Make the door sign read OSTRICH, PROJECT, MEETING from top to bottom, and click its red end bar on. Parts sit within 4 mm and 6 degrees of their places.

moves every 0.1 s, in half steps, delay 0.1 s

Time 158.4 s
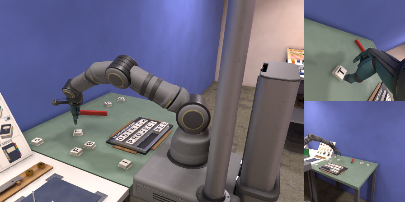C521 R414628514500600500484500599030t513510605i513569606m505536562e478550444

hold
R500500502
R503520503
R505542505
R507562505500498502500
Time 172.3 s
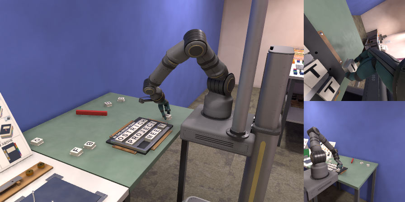C521 R523634545530594484545500589020t513517604i512561605m506538552e543533493

R496550491t500502500i500498500
R496540493t500499500i500501500
R496520493t500499500i500501500
R491508486t500498500i500502500
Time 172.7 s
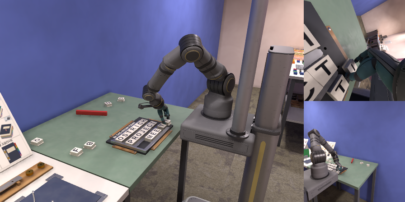C521 R523641543531594485544500590022t513516604i512562605m506538552e539537492

R486500474500500500500t500498500i500502500
R482498465t500494500i500506500m500500501
R481498459t500495500m500499505
R478498458
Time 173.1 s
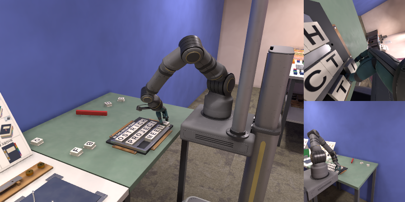C521 R520642538531594485544500590029t513511604i512567605m506538554e539538490

R478498456m500500505
R478498458m500500505
R485500471
Rm500499503
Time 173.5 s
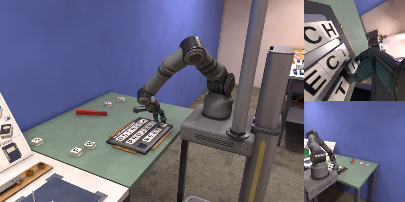C521 R516642530531594485544500590030t513510604i512569605m506537561e540539488

R498500498
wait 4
R501500504
hold
hold
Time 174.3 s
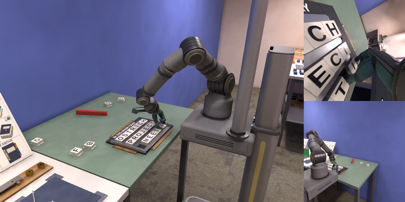C521 R516642530531594485544500590030t513510604i512569605m506536562e540539488

R500480502
R497462505500498500500
R484454518500484498500
R465460537497468495500
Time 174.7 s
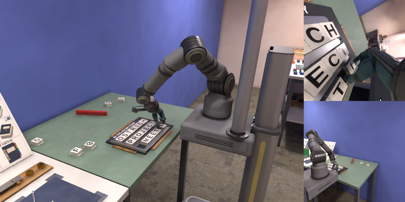C521 R516639530531594485544500590030t513510604i512569605m506536562e541538488

R436476562498440490500
R410488584497418488500
R397498599499404486500
R392500604501398485500
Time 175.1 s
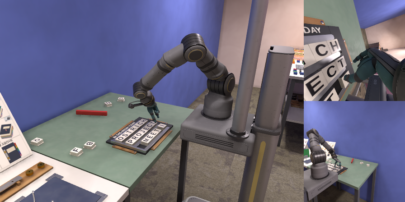C521 R505634541539592496510500600030t513510604i512569605m506536562e539538491

R392502604503396487500
R392502602505396487500
R392502602508396488500
R394500604510396490500
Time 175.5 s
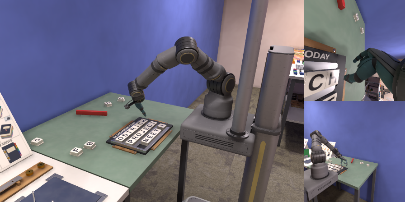C521 R489634557543589518459501591030t513510604i512569605m506536562e534540495

R397500605510396492500
R397500605511396493500
R398502605513396495500
R398502605514396497500
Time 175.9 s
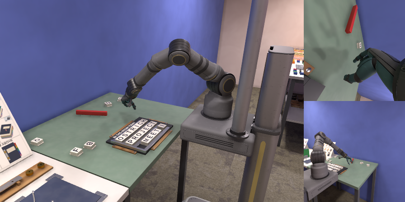C521 R468634577526584548411501546030t513510604i512569605m506536562e526545506

R399504607514394499500
R399504609515394501500
R400512611513396505500e469588636
R405520607512400506500e482614650
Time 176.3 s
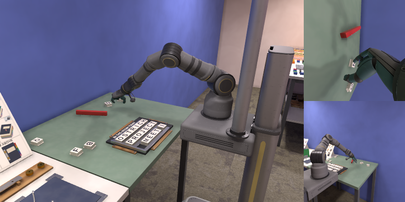C521 R449634595493578562401501487030t513510604i512569605m506536562e520554525

R425530587510416506500e496622638
R449534563505438505500
R473526533503464505500
R489514515
